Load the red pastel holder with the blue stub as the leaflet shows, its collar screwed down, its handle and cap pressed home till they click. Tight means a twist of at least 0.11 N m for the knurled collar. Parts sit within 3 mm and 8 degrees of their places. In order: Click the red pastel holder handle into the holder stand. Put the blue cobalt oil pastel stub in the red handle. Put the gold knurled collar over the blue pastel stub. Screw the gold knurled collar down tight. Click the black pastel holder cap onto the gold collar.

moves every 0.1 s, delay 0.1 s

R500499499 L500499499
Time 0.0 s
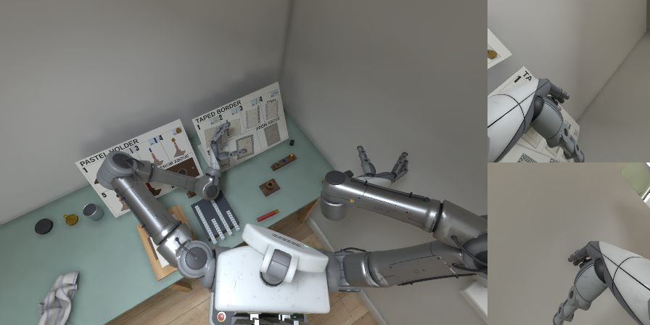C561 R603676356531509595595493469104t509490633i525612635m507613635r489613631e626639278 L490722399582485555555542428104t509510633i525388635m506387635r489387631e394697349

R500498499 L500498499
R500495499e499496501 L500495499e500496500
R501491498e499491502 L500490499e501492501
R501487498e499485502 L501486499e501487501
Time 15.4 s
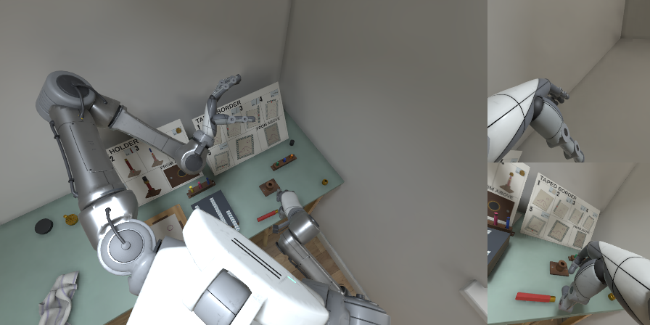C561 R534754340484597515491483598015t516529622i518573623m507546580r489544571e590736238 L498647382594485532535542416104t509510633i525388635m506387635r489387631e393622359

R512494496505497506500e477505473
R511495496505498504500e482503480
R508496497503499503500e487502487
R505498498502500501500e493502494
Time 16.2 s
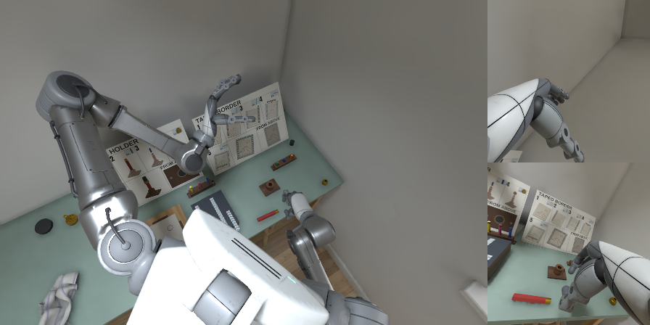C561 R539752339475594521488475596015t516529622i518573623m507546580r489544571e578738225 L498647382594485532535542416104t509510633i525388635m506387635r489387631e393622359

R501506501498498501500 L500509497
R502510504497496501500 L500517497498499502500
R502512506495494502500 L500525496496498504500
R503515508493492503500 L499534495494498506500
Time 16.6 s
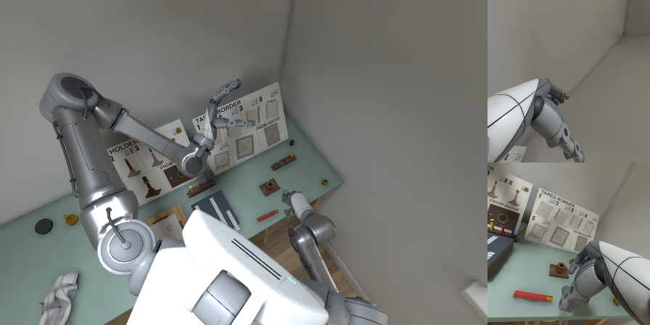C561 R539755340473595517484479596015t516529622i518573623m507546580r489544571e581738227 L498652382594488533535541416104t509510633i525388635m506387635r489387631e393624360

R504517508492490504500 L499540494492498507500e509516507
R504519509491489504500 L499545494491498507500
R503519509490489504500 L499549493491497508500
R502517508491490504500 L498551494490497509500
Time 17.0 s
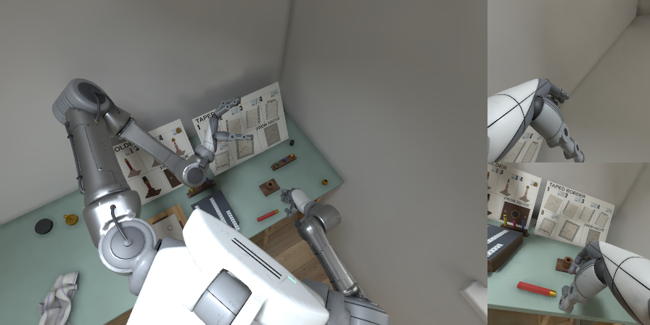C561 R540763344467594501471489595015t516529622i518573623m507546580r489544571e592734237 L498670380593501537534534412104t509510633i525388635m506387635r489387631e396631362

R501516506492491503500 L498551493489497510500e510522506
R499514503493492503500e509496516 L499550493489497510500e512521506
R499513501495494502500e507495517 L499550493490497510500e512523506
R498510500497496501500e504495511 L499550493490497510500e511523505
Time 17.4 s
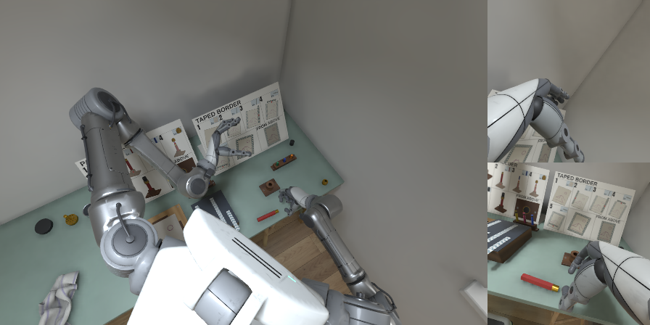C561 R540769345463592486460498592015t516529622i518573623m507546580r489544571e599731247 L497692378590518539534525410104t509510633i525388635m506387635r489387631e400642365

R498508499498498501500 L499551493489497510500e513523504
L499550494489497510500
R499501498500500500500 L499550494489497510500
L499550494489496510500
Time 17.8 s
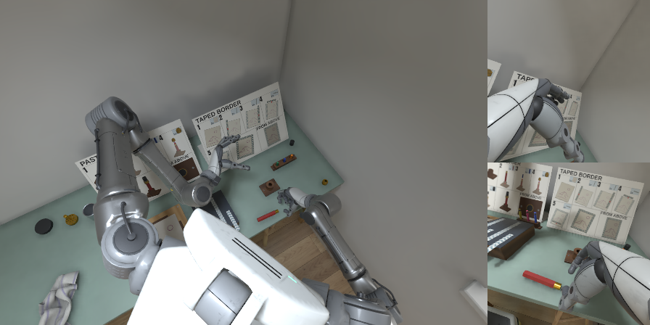C561 R539772345463591483457500591015t516529622i518573623m507546580r489544571e600730250 L496714376585536539535516408104t509510633i525388635m506387635r489387631e405652367

L499550494490496509500
L499550494490497509500
L499549495490497509500
L499545495491497509500e513518500
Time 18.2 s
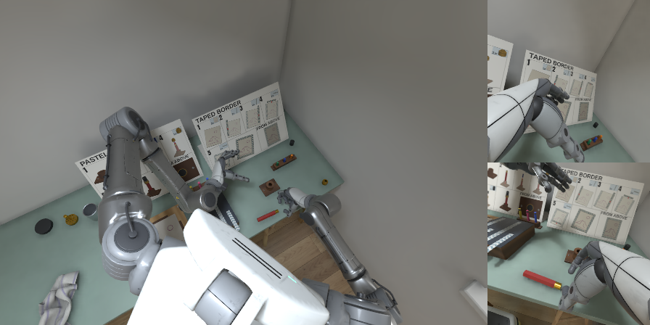C561 R539772345463591483457500591015t516529622i518573623m507546580r489544571e600730249 L496736374578551536538507408104t509510633i525388635m506387635r489387631e409662367

L499539495492498507500e514515500
L499532496494499506500
L499525497496499505500
L499517498497499503500
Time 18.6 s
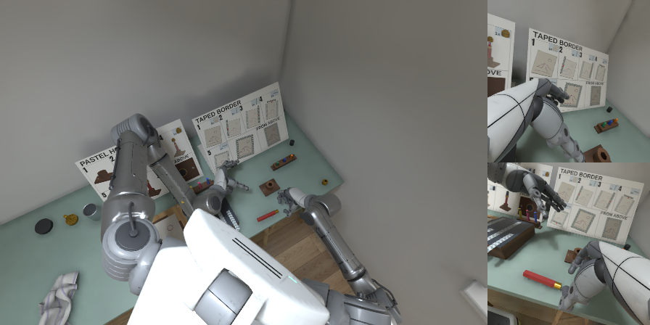C561 R539772345463591483458500591015t516529622i518573623m507546580r489544571e600730249 L495752373572562533540502408104t509510633i525388635m506387635r489387631e414669367

L499511497498499502500
L499505498
L500501499
hold
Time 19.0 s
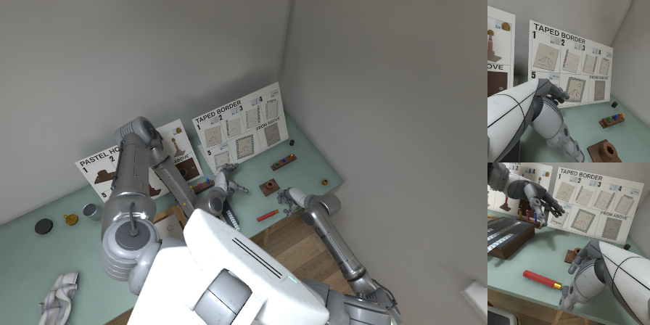C561 R539772345463591483458500591015t516529622i518573623m507546580r489544571e600730249 L495757372570564532541500409104t509510633i525388635m506387635r489387631e416672366

hold
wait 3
L499498498
hold
hold
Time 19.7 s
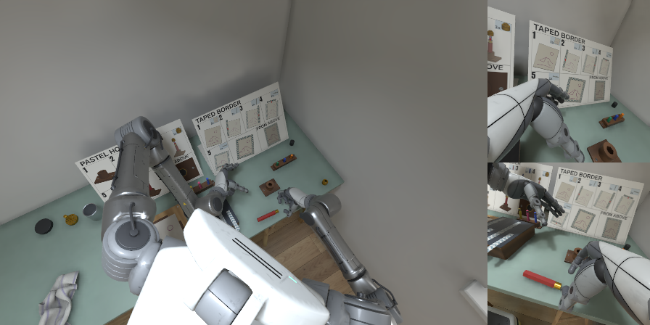C561 R539772345463591483458500591015t516529622i518573623m507546580r489544571e600730249 L495756372570564532541500409104t509510633i525388635m506387635r489387631e416672366

hold
R498502499
R496506498
R494512497
R492516496
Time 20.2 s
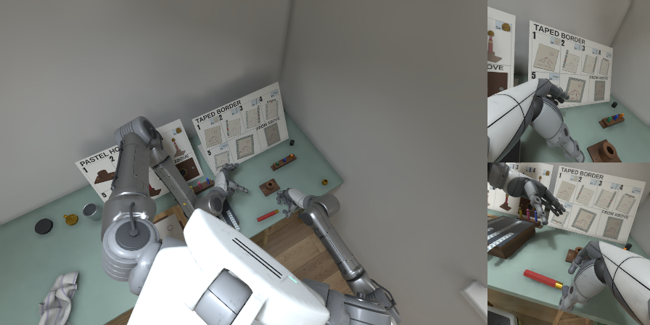C561 R538774345463591483457500591015t516529622i518573623m507546580r489544571e599731249 L495756372570564532541500409104t509510633i525388635m506387635r489387631e416672366

R492516496
R494515497
R496511497
R497509498
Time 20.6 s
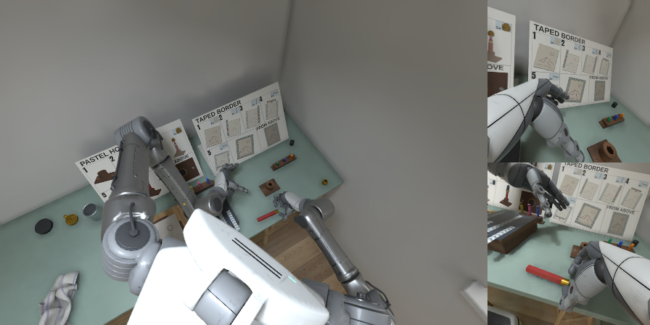C561 R535781344463591483457500590015t516529622i518573623m507546580r489544571e596732248 L495756372570564532541500409104t509510633i525388635m506387635r489387631e416672366

R498507498
R498506498
hold
R500501499
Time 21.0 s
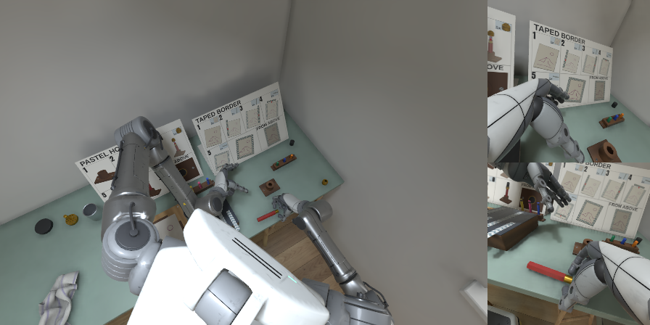C561 R534784343463591483457500590015t516529622i518573623m507546580r489544571e595733248 L495756372570564532541500409104t509510633i525388635m506387635r489387631e416672366

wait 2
Rt500503500i500497500
Rt500504500i500496500
hold
Rt501504500i501496500
Rt501504500i501496500
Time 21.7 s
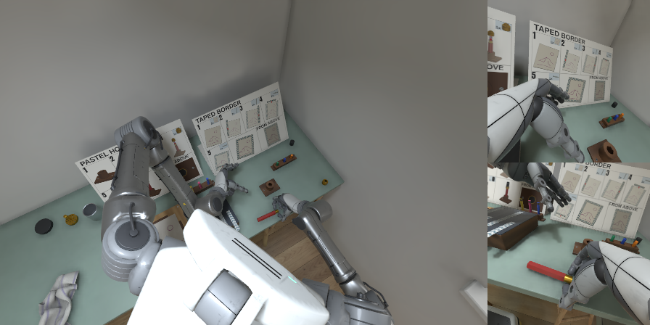C561 R534784343463591483458500591011t517531622i518570623m507546580r489544571e595733248 L495756372570564532541500409104t509510633i525388635m506387635r489387631e416672366

Rt501504500i501496500
Rt501504501i500496501
Rt501504501i500496501
Rt500499500i499500500
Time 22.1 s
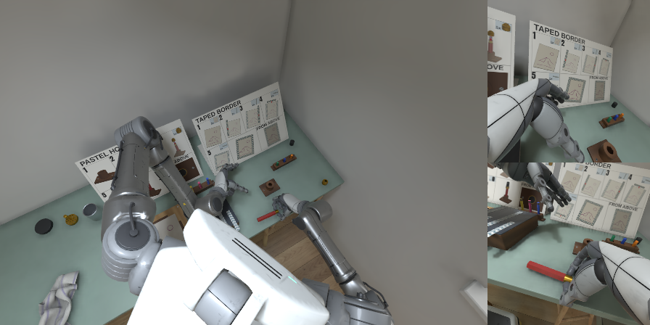C561 R534784343463591483457500591004t517536622i519566623m507546580r489544571e595733247 L495756372570564532541500409104t509510633i525388635m506387635r489387631e416672366

Rt500508497i501492496m500501498r500500499
Rt501517492i503483490m500500497r500500497
Rt503524489i505478486m500500496
R500499499t501517493i503483491m500500497r500500497
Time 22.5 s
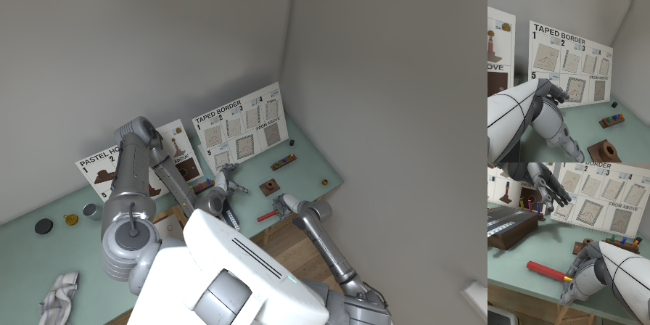C561 R534784343463591483457500591001t518538621i519564623m507547578r489544570e595733247 L495756372570564532541500409104t509510633i525388635m506387635r489387631e416672366

R500496499t501512496i502489495m500500497r500500497
R500492499t500509498i501491497m500500497r500500497
R500489500t500509498m500500497r500500497
R499488500501499500500t500509497m500500497r500501497
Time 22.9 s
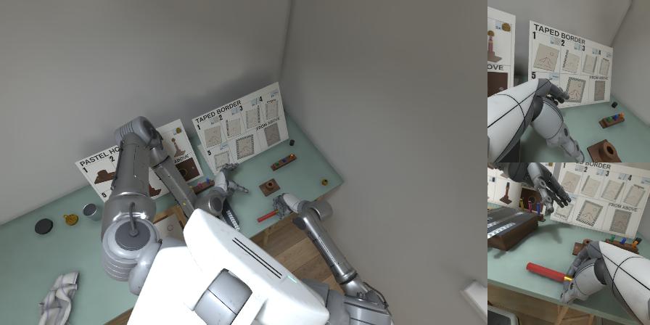C561 R534783343463591483458500591000t518539621i519563623m507547575r489544566e595733247 L495756372570564532541500409104t509510633i525388635m506387635r489387631e416672366

R499484500502498499500t500510496m500500497r500501497
R499479499504497497500t500510496m500500497r500501497
R498473501507496495500t500510496m500500497r500501497
R497470502510494494500t500510497m500501498
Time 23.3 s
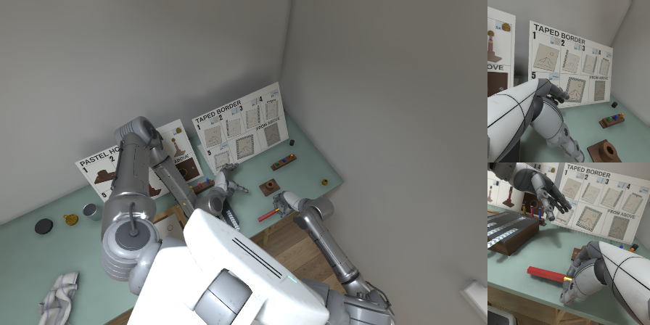C561 R534778343465592484456499590001t518538622i519563623m507547571r489545563e597732248 L495756372570564532541500409104t509510633i525388635m506387635r489387631e416672366

R497468505512492493500t500510497m500501498r500501499
R497469506513491492500t500510497m500501499
R496472508514491491500t500510496i502490495m500501499
R496475508514491491500t500510496
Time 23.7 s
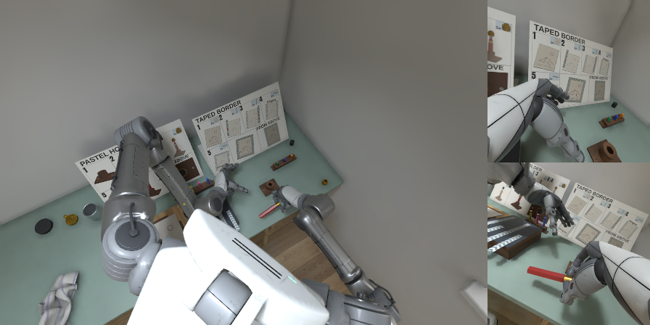C561 R534764346476597497446489583001t518538622i519563623m507548568r489546561e600730250 L495756372570564532541500409104t509510633i525388635m506387635r489387631e416672366

R496478509514491491500t500510496
R496481509514491491500t500510497
R496483510514491491500t500510497
R496485510514490491500t500510497e502497509
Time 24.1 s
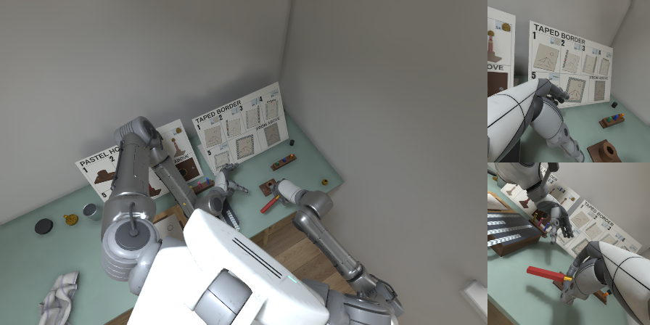C561 R533755351488598515434481573001t518538622i519563623m507549568r489546561e602729254 L495756372570564532541500409104t509510633i525388635m506387635r489387631e416672366

R496487510514490491500t500510496e501498507
R496488510515491491500t500511496i502489495e502497507
R496489510515491491500t500514494i502487493
R497490510515491492500t501516494i503485492
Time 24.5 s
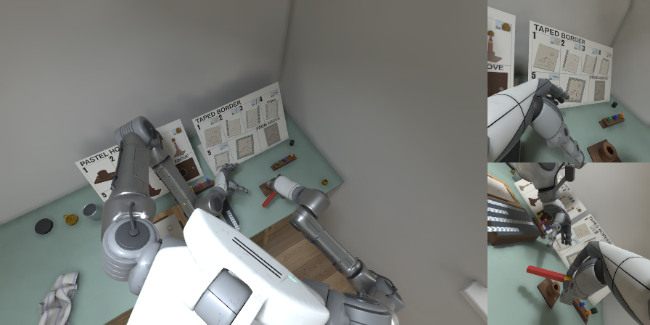C561 R531750356498594534422477558001t518538622i519563623m507549568r489546561e602727257 L495756372570564532541500409104t509510633i525388635m506387635r489387631e416672366

R497493510514491492500t501518492i504483490
R497493510514491491500t501520491i504481489
R497494510515491491500t501519492
R497496510515491491500t501520491
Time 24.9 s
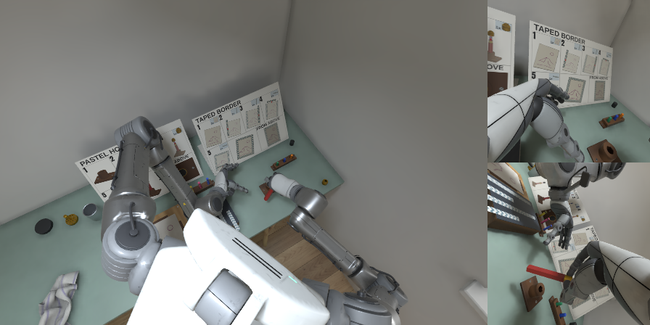C561 R531747361502587550414477545001t518539621i519563623m507549568r489546561e604726260 L495756372570564532541500409104t509510633i525388635m506387635r489387631e416672366

R497498509514491491500t501522490i504479488
R498498510514491491500t501522490
R498499510515491491500t501523490
R498500509515491491500t501523490
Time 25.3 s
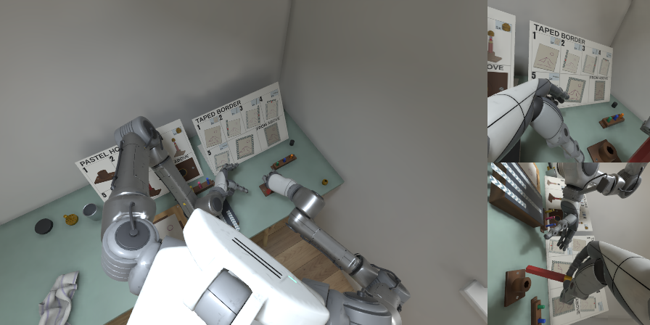C561 R529745366505574567406481529000t518539621i520563623m507549568r489546561e606724261 L495756372570564532541500409104t509510633i525388635m506387635r489387631e416672366

R498502508514491491500t501523490
R498503508514491491500t501523490
R499505506513491492500t501521491i503481489
R499507505512492493500t501517493i502484492r500501499
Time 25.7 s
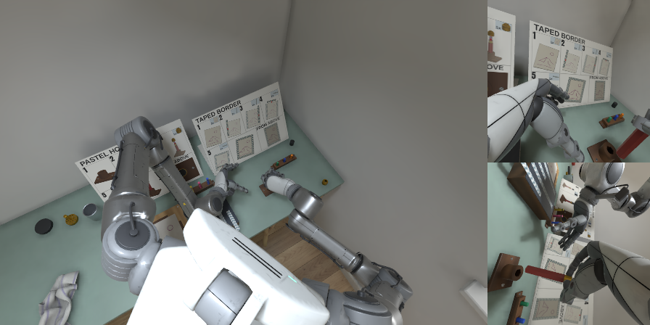C561 R529744371504558582401489513000t518539622i520563623m507549568r489546561e607723263 L495756372570564532541500409104t509510633i525388635m506387635r489387631e416672366

R500507503510494494500t500512496i502489495m500500499
R499507501508495495500t500510496i502491496
R500506500505497497500t500510496
R500506499t500510496i500490495
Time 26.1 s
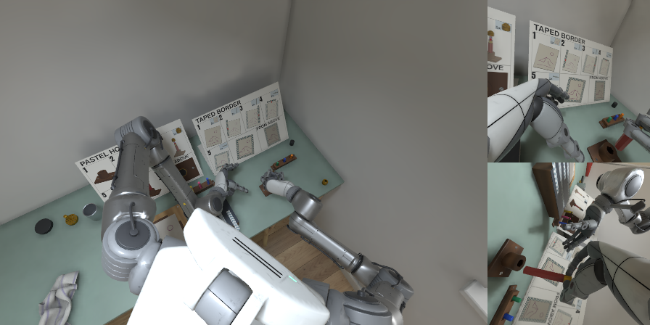C561 R528747373501544590400498502000t518539622i521563623m507549567r489547560e608723262 L495756372570564532541500409104t509510633i525388635m506387635r489387631e416672366

R500503499501499500500t500510496m500500501
Rt500510496
Rt500510496
Rt500510496
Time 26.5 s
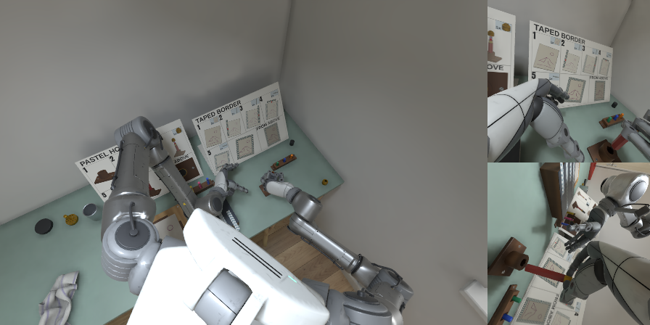C561 R528749374499540591400499499001t518539622i519563623m507549567r489547560e608723262 L495756372570564532541500409104t509510633i525388635m506387635r489387631e416672366

R500500499t500510496
Rt500510496
R500501499499500501500t500510496
R500502498498500503500t500510496
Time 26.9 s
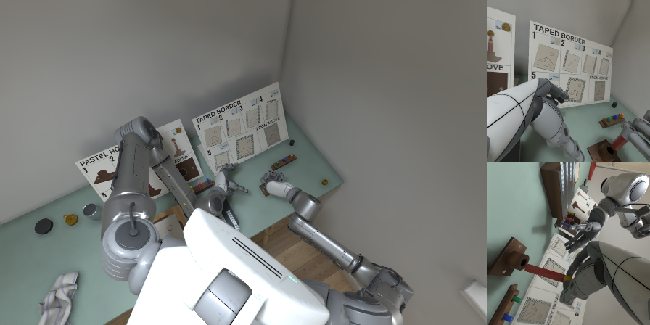C561 R528749374499541591400499499001t518539622i519563623m507549568r489547560e608723262 L495756372570564532541500409104t509510633i525388635m506387635r489387631e416672366

R501502498498499504500t500510496
R500502498499499503500t500510496
R500501499499500502500t500510496
Rt500510496
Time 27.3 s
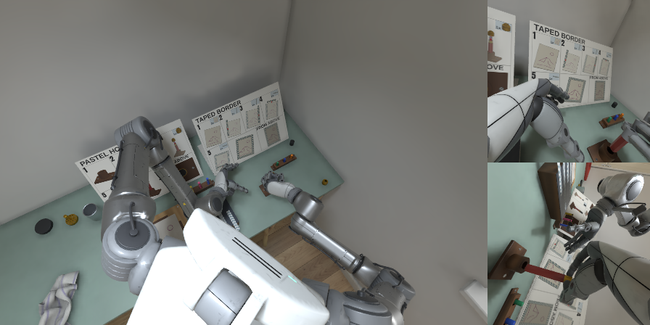C561 R528750373497543590400496498001t518539622i519563623m507549568r489547560e609722262 L495756372570564532541500409104t509510633i525388635m506387635r489387631e416672366

Rt500510497
Rt500510497
Rt500510497
Rt500511496
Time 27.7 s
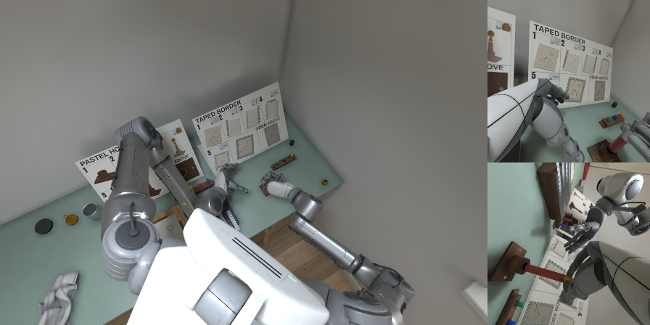C561 R528751373496543590400494499001t518538622i519563623m507549568r489547560e608723262 L495756372570564532541500409104t509510633i525388635m506387635r489387631e416672366

R500501499501499501500t500511496
R499502498501498501500t500511496
R499504498t500511496
R500504499500499500500t500511496
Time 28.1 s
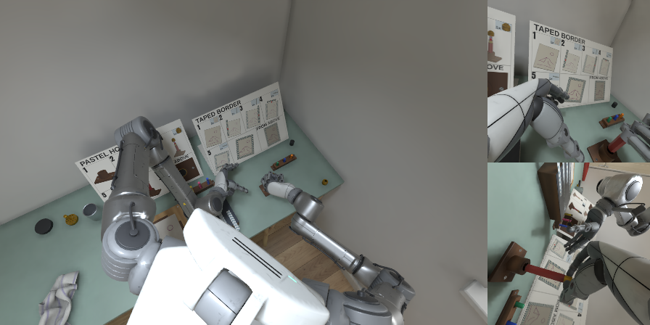C561 R528751373495543590400493497001t518539622i519563623m507549568r489547560e609722261 L495756372570564532541500409104t509510633i525388635m506387635r489387631e416672366

R500505499t500511496
R500505499t500511496
Rt500511496
Rt500511496
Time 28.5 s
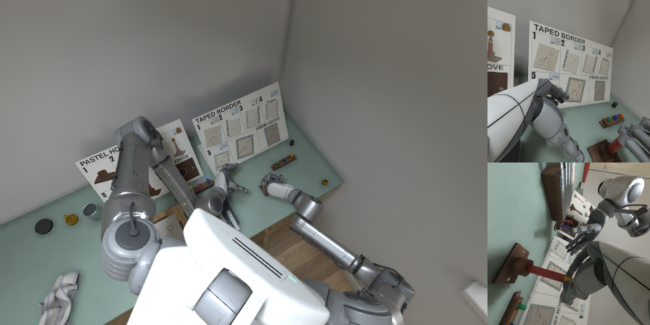C561 R528753373494543590400493497001t518539622i519563623m507549568r489547560e608723261 L495756372570564532541500409104t509510633i525388635m506387635r489387631e416672366

Rt500511496
Rt500511496
R500500499t500511496
R500502499t500511496
R500505499t500511496
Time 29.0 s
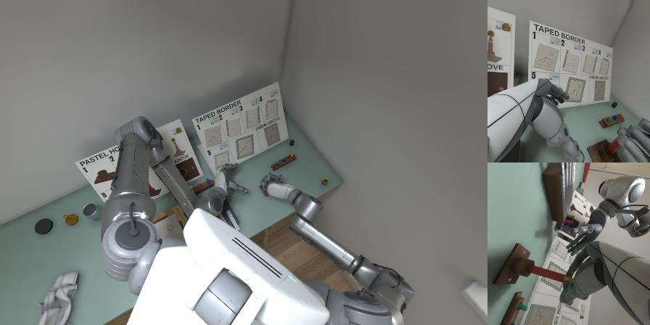C561 R528754373494543590400493497001t518539622i519563623m507549568r489547560e608723261 L495756372570564532541500409104t509510633i525388635m506387635r489387631e416672366

R500507499t500511496
R500509499t500511496
R500509499t500511496
R500509499t500511496
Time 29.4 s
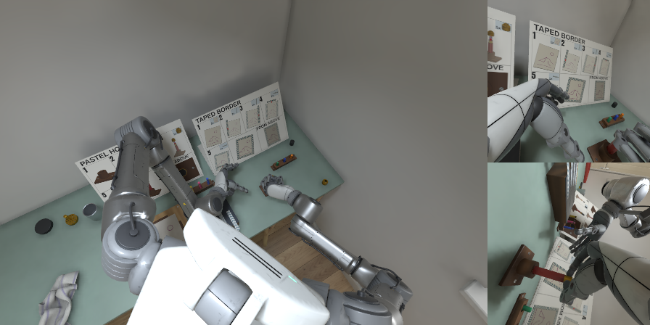C561 R528757373494543590400493496001t518539622i519563623m507549568r489547560e607724261 L495756372570564532541500409104t509510633i525388635m506387635r489387631e416672366

R500509499t500511496
R499508499t500511496
R500509498t500512496i502489495
R501511499t500514494i502487493
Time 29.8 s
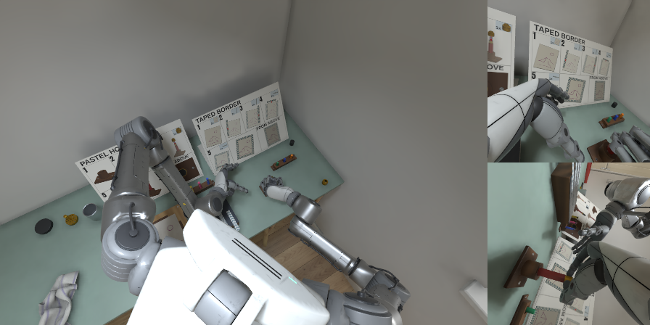C561 R528759373494542591400493496001t518538622i519563623m507549568r489547560e606725260 L495756372570564532541500409104t509510633i525388635m506387635r489387631e416672366

R500508500t501517493i503485493
Rt501520491i503483491 L500500500
Rt502522491i503481489
Rt502524490i502478487
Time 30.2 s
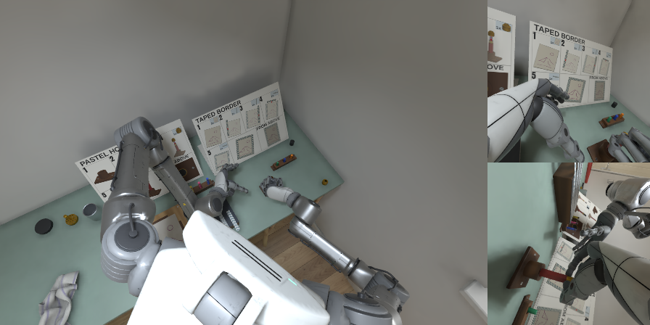C561 R528761373494542591400493496001t518538622i521563623m507549568r489547560e605725260 L495756372570564532541501409104t509510633i525388635m506387635r489387631e416672366

R500507499t503524490
R500504499t502524490
R500501499t503524489
R500499500t503524489
R500496500t503524489
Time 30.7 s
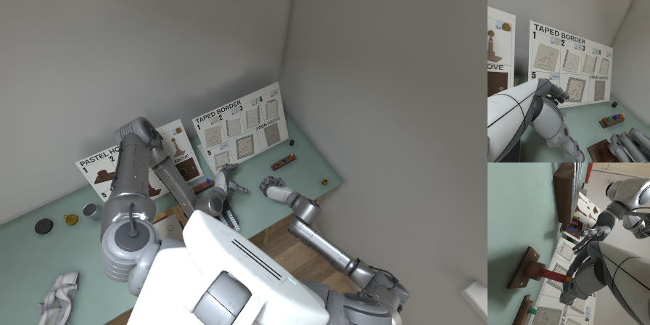C561 R528761373494542590400494496001t518538622i519562623m507549568r489547560e606725260 L495756372570564532541500409104t509510633i525388635m506387635r489387631e416672366

Rt503524489
Rt502524489
Rt502524489
Rt502524489
Rt502524489
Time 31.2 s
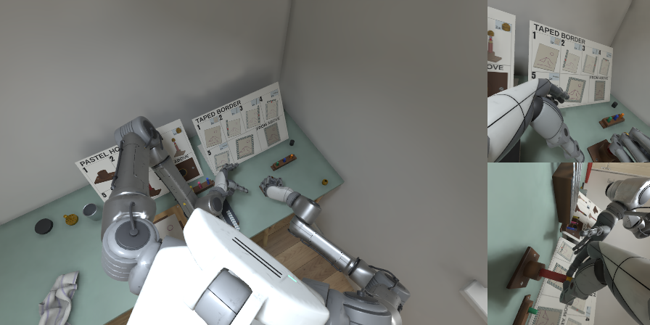C561 R528760373494543590400494497001t518538622i519562623m507549568r489547560e606725260 L495756372570564532541500409104t509510633i525388635m506387635r489387631e416672366

Rt502524489 Li499500500m500507500r500502500
Rt502524489 Li496500500m499528494r499521500
Rt502524489 Li493500500m499554474r499555485
Rt502524489 Li493500500m500556451r500563458
Rt502524489 Lm501535457r501545444
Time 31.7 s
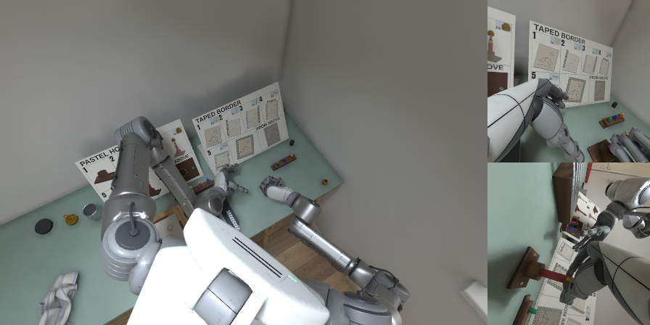C561 R528760373494543590400494497001t518538622i519562623m507549568r489547560e606725260 L495756372570564532541500409091t509510633i521388635m506418628r488412630e416672366

Rt502524489 Lm501512475r502517456
Rt502524489 Lm501503492
Rt502524489 Lm500500494
Rt502524489 Lm500500495r500500498
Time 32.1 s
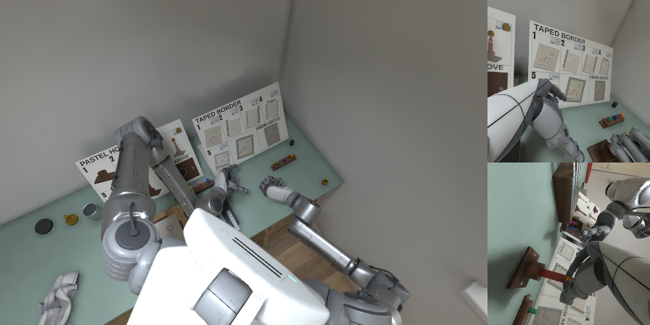C561 R528760373494543590400494497001t518538622i519562623m507549568r489547560e606725260 L495756372570564532541500409073t509510633i517388634m506453586r489457575e416672366

Rt502524489
Rt502524489
Rt502517493i503484491 Lt501496501i500507502
Rt501505498i501495498 L502500501t501493501i499510502
Rt500499500i500501500 L504500503500501500500t502490501i500513501
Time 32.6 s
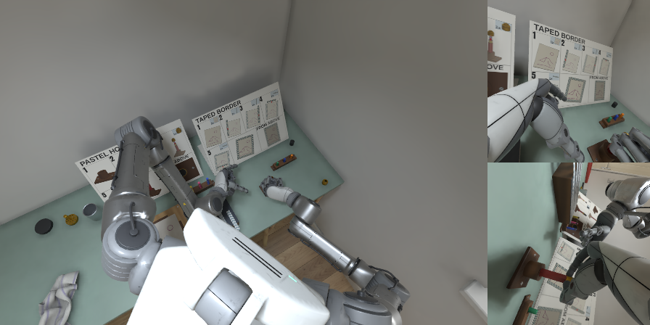C561 R528760373494543590400494497001t518538622i519562623m507549568r489547560e606725260 L495756372570564532541500409073t509510633i517388634m507453580r489457572e416672366

L507500505t502490500i500511500
Rt500499500i500501500 L509501507500502500500t502490500i500509500
Rt500499500i500501500 L512502510500503500500t502491500i500509500
R500498499t499497500i499503500 L514502514500504500500t502491500i500510500
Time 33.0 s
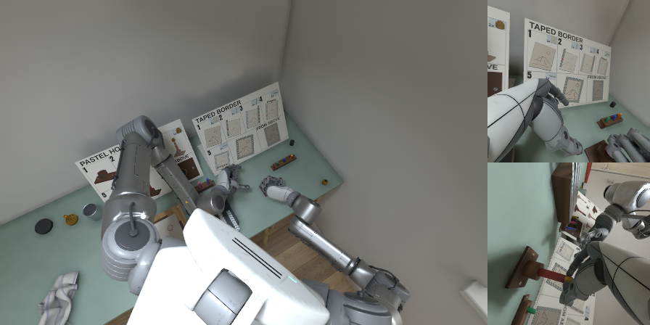C561 R528760373494543590400493497003t517537622i519564623m507549568r489547560e606725260 L497757374570564531540500408054t511498634i517403636m507453580r489457572e417672367

R500494498t499493500i499507500m500499504r500498504 L516501517500505500500t502490500i500510500
R500489497t499491500i498510500m500498507r500497507 L519500520500506500500t502490500i500509500
R500482496500500501500t499494500i499507500m500498508r500497508 L521500522500507500500t502490500i500510500
R502476496500501502500i499503500m500500507r500498507 L523500524500508501500t502492500i500511500
